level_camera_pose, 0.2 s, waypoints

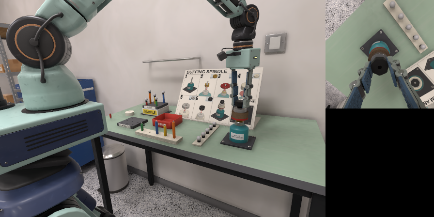R 278 163 633, 1 100 1, -49 0 87, 35. Base. Camera 328, -2 26 96, 100 7 0
R569541408501600501451500587035 B500500500

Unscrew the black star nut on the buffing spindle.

R569541408501600500417501555000
